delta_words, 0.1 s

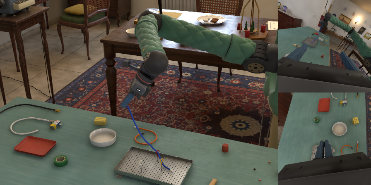R -79 747 1379, -58 81 5, 11 2 99, 4. L 578 711 1215, -94 7 34, 32 -21 93, 110. Camera 1789, -1 45 89, 100 3 0

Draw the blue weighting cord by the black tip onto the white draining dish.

R left 6 up 44 away 13 tipaway 1 ccw 4 tipleft 3 close 4 L right 0
